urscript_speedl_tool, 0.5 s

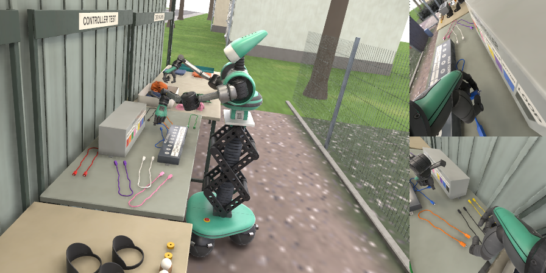R -197 576 2493, 14 96 -26, -88 0 -48, 14, tips 18 26 107, 17 67 107, 6 43 74, -10 40 66, -22 40 59. L -234 763 2065, -21 97 10, -6 -12 99, 0, tips 17 -37 104, 18 -60 110, 6 -45 63, -10 -44 55, -22 -42 51. Base. Camera 1646, 5 36 93, 99 -13 0

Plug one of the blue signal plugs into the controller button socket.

speedl(in_tool([0.000, 0.000, 0.000, 0.00, 0.00, 0.00]), a=5) # right
rq_move(217) # right
set_thumb([0.000, 0.000, 0.000]) # right
set_index([0.000, 0.000, 0.000]) # right
set_middle([0.000, 0.000, 0.000]) # right
set_ring([0.000, 0.000, 0.000]) # right
set_little([0.000, 0.000, 0.000]) # right
speedl(in_tool([-0.003, -0.019, 0.020, -0.06, 0.02, 0.54]), a=5) # left
rq_move(255) # left
set_thumb([0.000, 0.000, 0.000]) # left
set_index([0.000, 0.000, 0.000]) # left
set_middle([0.000, 0.000, 0.000]) # left
set_ring([0.000, 0.000, 0.000]) # left
set_little([0.000, 0.000, 0.000]) # left
set_base([0.000, 0.000, 0.000])
